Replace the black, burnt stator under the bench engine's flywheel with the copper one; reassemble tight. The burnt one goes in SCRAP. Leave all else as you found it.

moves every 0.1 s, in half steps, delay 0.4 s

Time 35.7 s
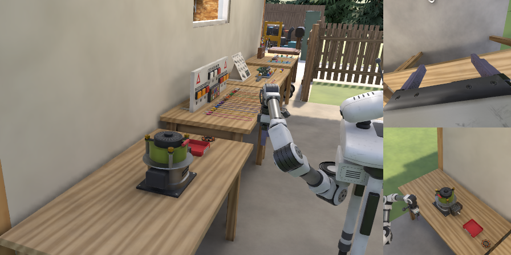C520 R590646626501600500465501406110e595630547

hold
R500498500
R500492500e500492500
R500482500e500482500
R500474500e500474500
R500468500e500466500
R500460500e500460500
R500452500e499456502
R500448500e501454503
R500450500e501454503
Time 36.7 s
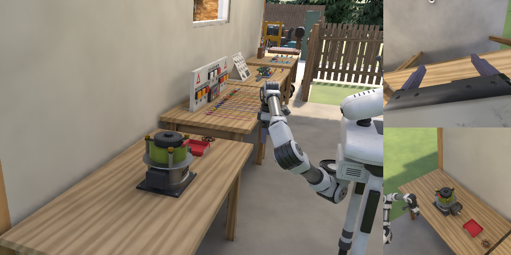C520 R590642626501600500465501406110e595627547

R500456500e500456500
R500456500e500456500
R500456500e500456500
R500456500e500456500
R500460500e500458500
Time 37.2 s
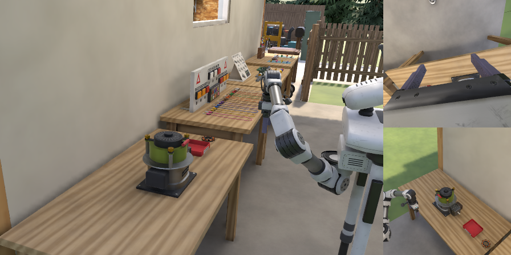C520 R590630626501600500465501406110e595615547

R500462500e500460500
R500458500e500460500
R500458500e500458500
R500460500e500458500
R500462500e500460500
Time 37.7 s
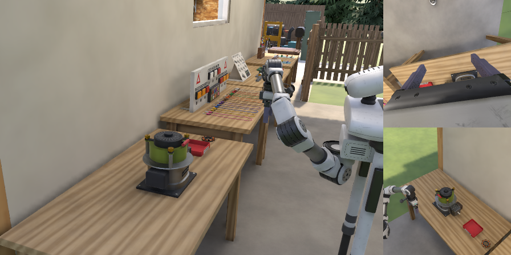C520 R590618626501600500465500406110e595604547

R500462500e500460500
R500458500e500458500
R500458500e500458500
R500456500e500458500
R500460500e500458500
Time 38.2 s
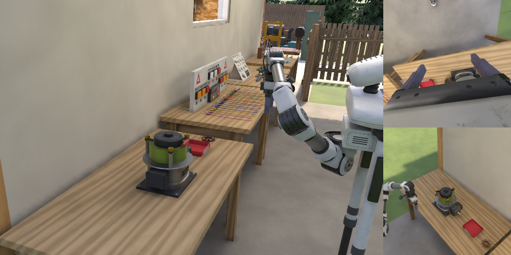C520 R590607626501600500465500406110e595593547

R500458500e500458500
R500458500e500458500
R500458500e500458500
R500458500e500458500
R500460500e500460500
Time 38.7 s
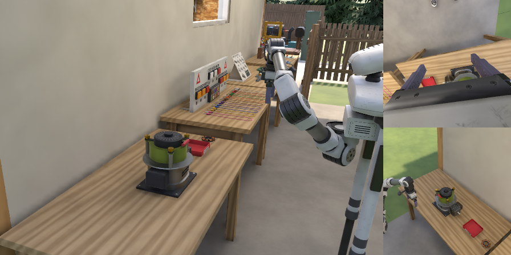C520 R590596626501600500465501406110e595582547

R500460500e500460500
R500460500e500460500
R500460500e500460500
R500460500e500460500
R500464500e499462497
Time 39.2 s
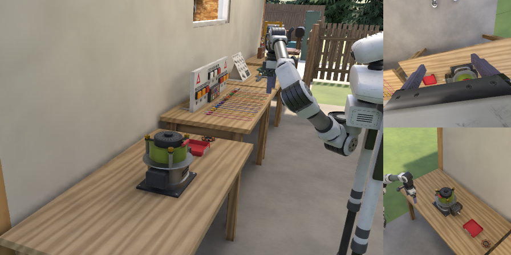C520 R590585626501600500465501406110e595571547

R500470500e497464495
R500480500e499472496
R500488500e499486497
hold
R500498500
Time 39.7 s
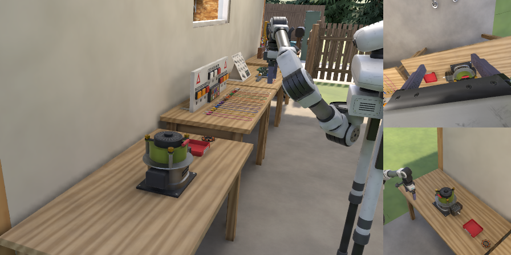C520 R590575626501600500465501406110e595560547

hold
hold
B501500500
B508500500
B518501500
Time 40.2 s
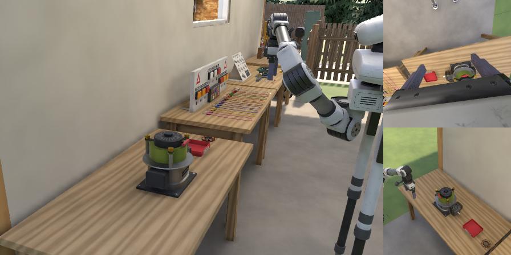C520 R590572626501600500465501406110e595557547

B529501500
B539501500
B548501499
B555501499
B561502500
B565502500
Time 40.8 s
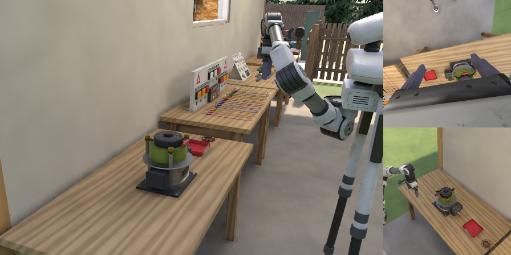C520 R582572629501600500465501406110e589557549

B568502499
B570502499
B569502500
B567502500
B563502499
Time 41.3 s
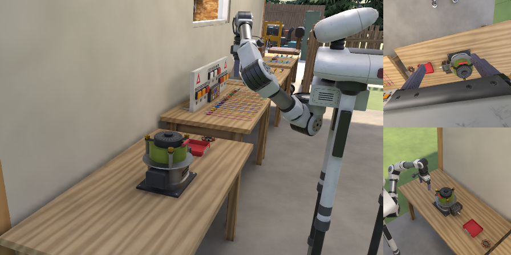C520 R553572639501600500465501406110e561557559

B557501499
B550501500
B542501500
B533501500
B523501500
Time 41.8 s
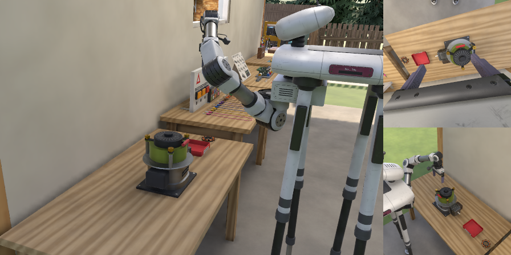C520 R519572651501600500465501407110e527557571

B512501500
hold
hold
hold
hold
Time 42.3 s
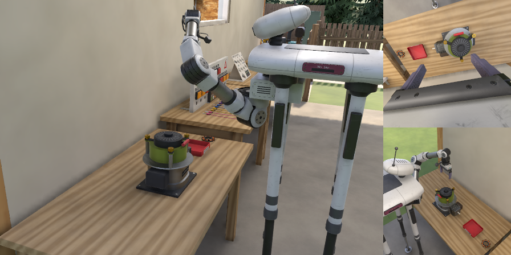C520 R502572657501600500465501407110e507557578

hold
hold
hold
B500498500
B500492500
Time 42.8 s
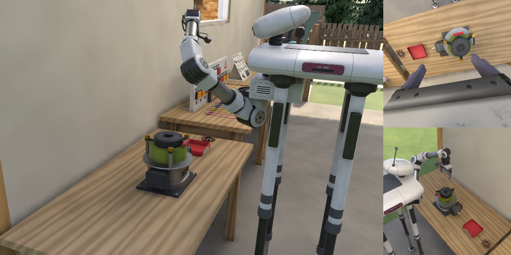C520 R502572657501600500464501407110e506557578

B500483500
B501474500
B501468500
B501464500
B501463500
B501464500
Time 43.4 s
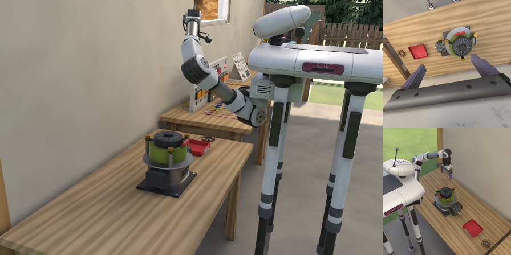C520 R504572661501600500465501407110e507557581

B501468500
B500474500
B500481500
B500490500
hold
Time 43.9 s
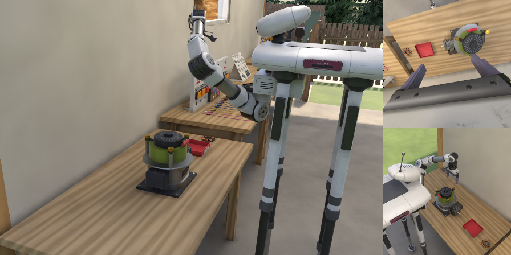C520 R510572680501600500464500407110e513557598

hold
hold
hold
hold
hold
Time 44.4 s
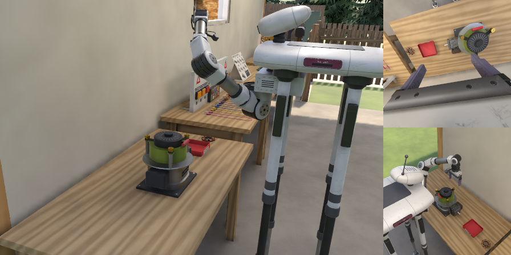C520 R512572686501600500464500407110e516557606

R500498500
R500488500e511488499
R499482497502500501460e516484497
R494494486500500500460e513494485
R486520470497500501460e505514472
R479560460497500501460e496540453
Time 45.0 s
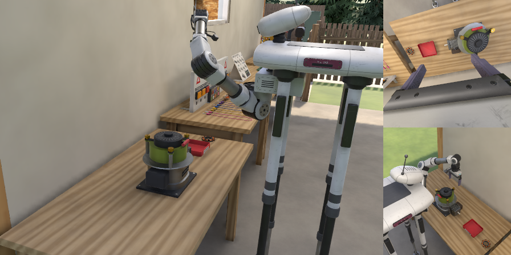C520 R512572686501600500465501407110e516557606

R477592455500500500460e492562441
R477610453500500500469e494572435
R479616455e497576438
R479618460e502574442
R483620463e523550442
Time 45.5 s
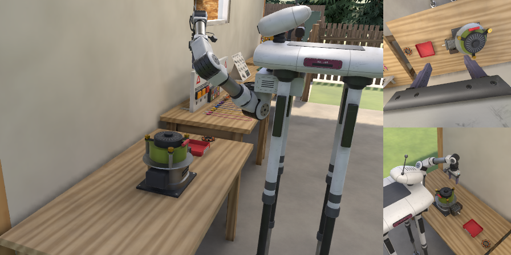C520 R510575680500600500464500407071e518558601

R484622465e528542446
R486622470e519552456
R487622475e507566465
R488622479e505566470
R494612487
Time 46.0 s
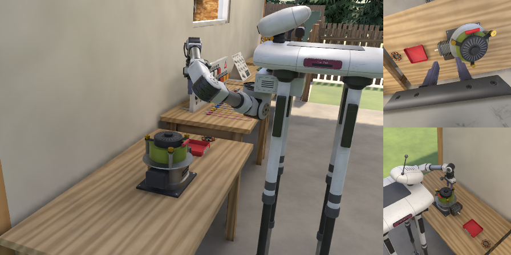C520 R504606669500600500464500407040e519576584

R498598493
R499570497
R499544497
R498520499
hold
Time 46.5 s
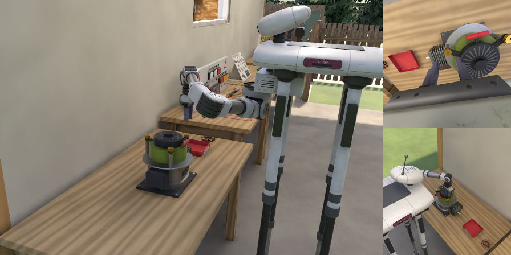C520 R501638663500600500464500407040e522592575

R500500500
hold
hold
hold
hold
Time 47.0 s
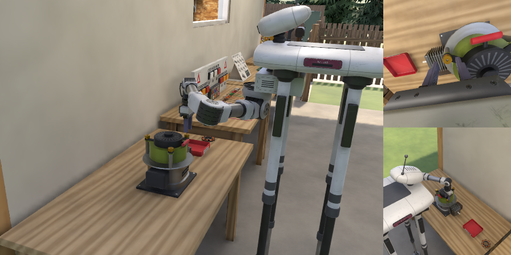C520 R501650663500600500464500407040e522597574

R497510501
R495522503
R495532503
R497534501
R500528500502498501500
R500518500
R500510500500500500500
hold
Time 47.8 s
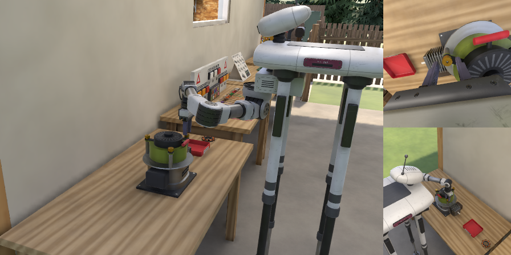C520 R500655663500600499464500407040e521599575

R500500500
R500498500500500500472
hold
hold
hold
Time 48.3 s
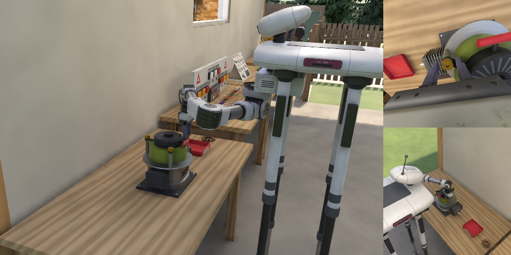C520 R501658663500600500464500407040e521602574

hold
hold
R500500500
hold
hold
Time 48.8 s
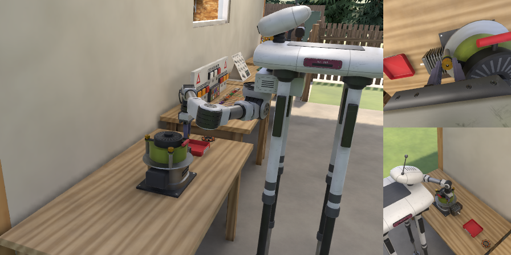C520 R500658663500600500465500406024e521602574

R500500500500466500500
R500500500502432501500
R500500500502404501500
R500500500502390501500
R499500502502384501500
R499500502502384501500
R500500500502384501500
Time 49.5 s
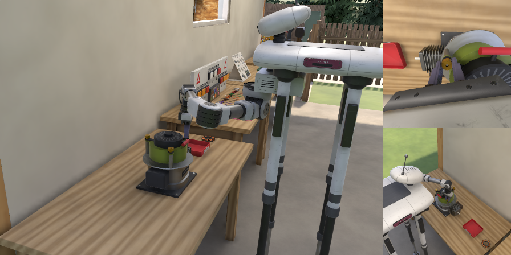C520 R500658663500600500496500400023e521600574

R500500500502382501500
R500500500501382503500
R499502502501382503500e504482501
R499502502501382503500
R499502502501382503500
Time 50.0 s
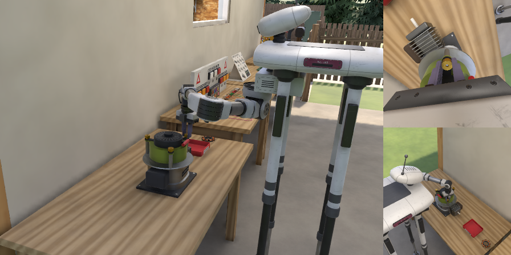C520 R500658663501600500585499447023e522594575

R500502500501382503500
R500502500501384503500
R501502503501384503500
R501502503501382503500
R501502503499382502500e498500499
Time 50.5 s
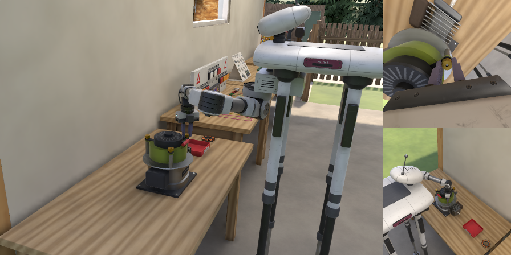C520 R500658663501600500587499550023e523588576

R501502503500384500500e497512497
R501502503502384501500
R501502503502382501500e499500502
R501502503502382501500e496514499
R501502503502386501500
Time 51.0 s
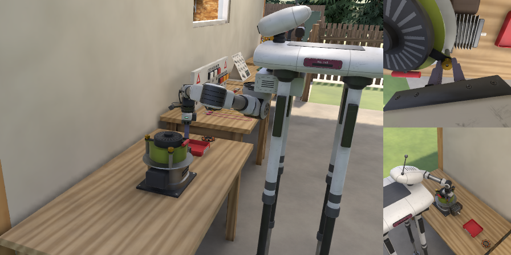C520 R500658663500600500498500600023e524582577

R501502503502398501500
R501502503502416501510e505482504
R501502503501450503500
R501502503501480503500
hold
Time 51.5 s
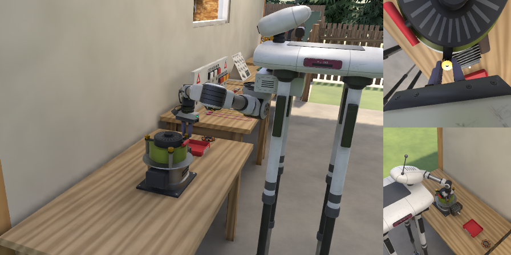C520 R500658663501600500412501548023e524581577

hold
R500500500500502500500
R498500499500508500500
R498500499500536500500
R500500500500568500500
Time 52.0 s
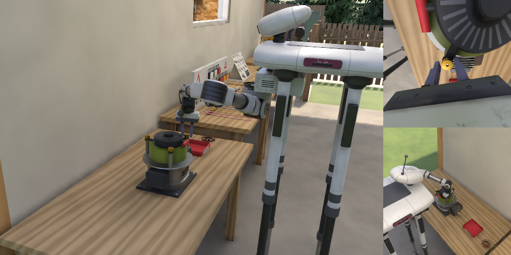C520 R501658663500600500402500519033e525578578

R500500500500596500500
R500500500500612500500
R500500500500620500500e494536492
R500500500497622501500
R500500500497622501500
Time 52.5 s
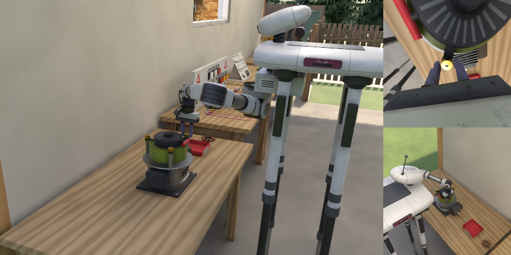C520 R500658663500600500414500551033e525580577

R500500500500622500500
R500500500500622500500
R500500500500620500500
R500500500498622499500e492532498
R500500500498622499500
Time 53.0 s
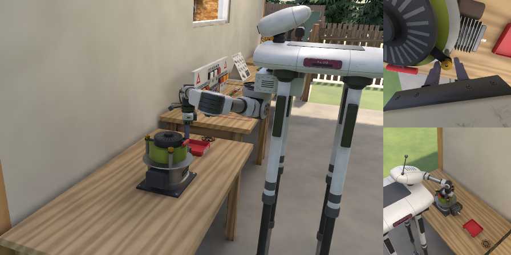C520 R500658663500600500505500600033e523588576

R500500500498622499500
R500500500500620500500
R498500499500620500500
R499500497500622500500
R501500498498622499500
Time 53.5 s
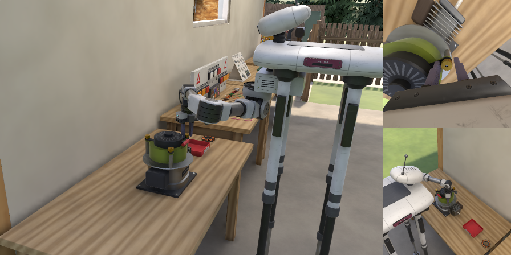C520 R501658663500600500592500540033e522596574

R502500501498622499500
R499500502500622500500
R500500500500622500500
R500500500499622502500
R500500500497622501500e495522503
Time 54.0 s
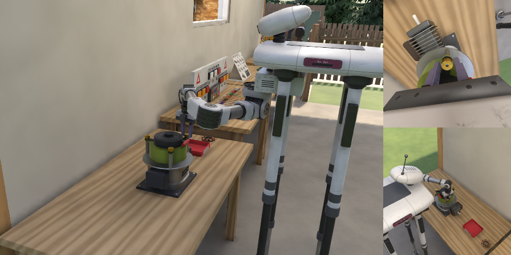C520 R500658663500600500577500436033e521601574

R500500500498620499500
R500500500498618499500
R500500500500606500500
R500500500500588500479
R500500500500552500500
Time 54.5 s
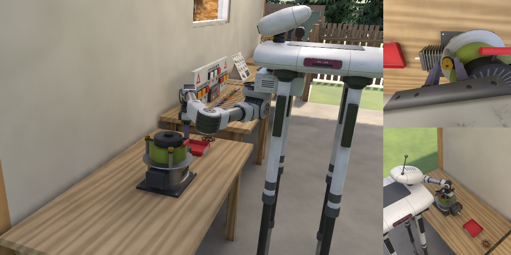C520 R501658663500600500477500403033e520606574

R500500500500520500500
hold
hold
hold
R500500500500464500500
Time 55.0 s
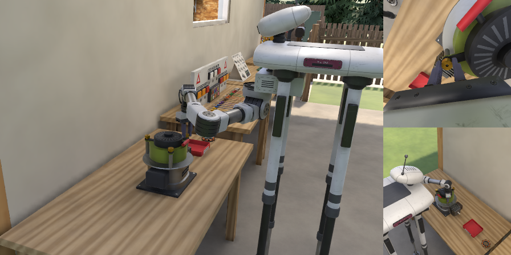C520 R500658663500600501417500444024e520610574

R500500500500428500500
R500500500500402500500
R500500500500388500500
R500500500500380500500e501490498
R500500500502378501500
R500500500502378501500
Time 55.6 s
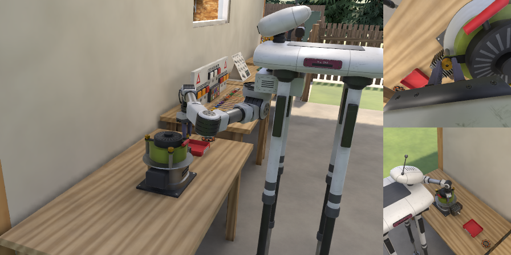C520 R500658663500600500433500425023e520609574

R500500500502378501500
R500500500502378501500
R500500500502378501500
R499500502502378501500
R499500502501378503500
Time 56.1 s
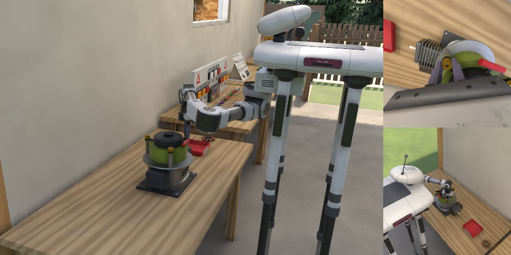C520 R500658663500600500533500406023e520604574

R499500502501378503500e505484497
R499500502501380503500
R499500502501380503500
R499500502501378503500
R499500502501378503500
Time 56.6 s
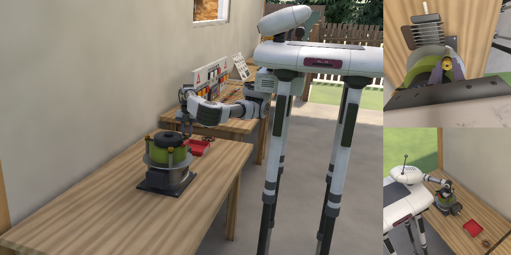C520 R500658663501600500599499488023e521598575

R499500502501378503500e506476500
R499500502501378503500
R499500502499378502500
R499500502499378502500e506470502
R499500502499378502500
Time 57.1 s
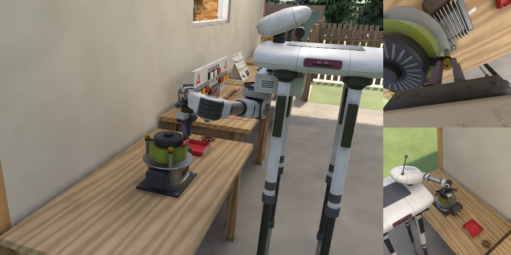C520 R500658663501600500555499583023e522592575

R499500502499380502500
R499502502499382502500e504470506
R499502502499392502500
R500502500499412502510
R500502500499448502500
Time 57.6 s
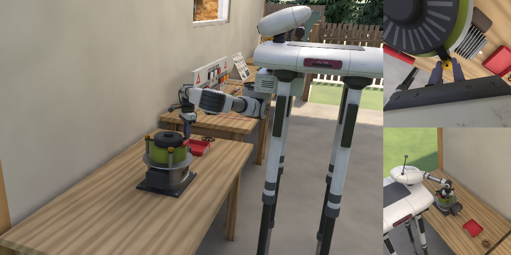C520 R500658663501600500450500587023e524585576

hold
R500500500
R500498500500506500500
R500500500500534500500
R500500500500568500500
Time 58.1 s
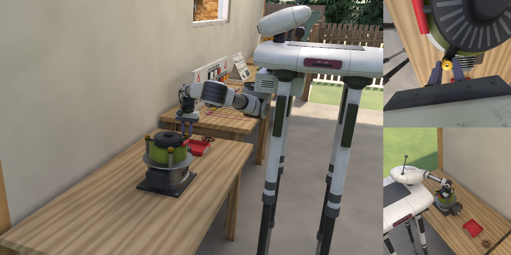C520 R500658663500600500402500520031e525579578

R500500500500598500500
R500500500500614500500
R500500500500620500500e492540493
R500500500497620501500
R500500500497620501500
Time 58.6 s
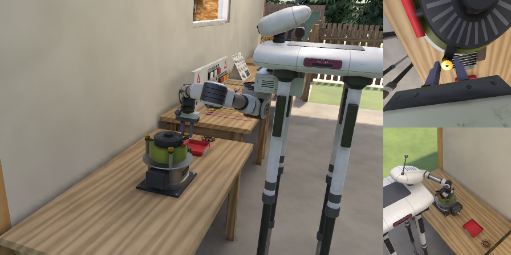C520 R500658663500600500409500543033e525580577

R500500500500622500500
R500500500500622500500
R498500499500622500500
R500500500498622499500
R500500500498622499500
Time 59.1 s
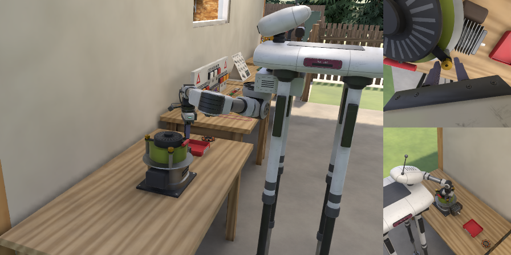C520 R501658663500600500494500600033e523589575

R500500500498622499500
R500500500500620500500e496530499
R500500500500620500500
R500500500500622500500
R500500500498622499500
